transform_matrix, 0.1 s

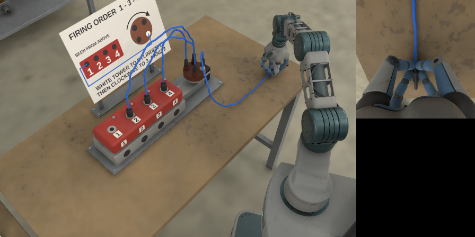R 234 -632 18, 0 0 -100, 30 -96 0, 14, tips 0 -14 154, 13 0 154, 0 20 156, -21 0 156. Base. Camera 274 655 1214, 19 -59 -78, -96 -28 -2
matrix: 0.955 0.296 -0.002 0.234 0.296 -0.955 0.003 -0.632 -0.001 -0.004 -1.000 0.018; gripper: 0.014; thumb: 0.000 -0.014 0.154; index: 0.013 0.000 0.154; middle: 0.000 0.020 0.156; ring: -0.021 0.000 0.156
base: 0.000 0.000 0.000

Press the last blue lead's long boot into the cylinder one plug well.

matrix: 0.955 0.296 -0.002 0.234 0.296 -0.955 0.004 -0.632 -0.001 -0.004 -1.000 0.018; gripper: 0.000; thumb: 0.000 0.005 0.143; index: -0.016 0.000 0.133; middle: 0.000 -0.015 0.132; ring: 0.016 0.000 0.132
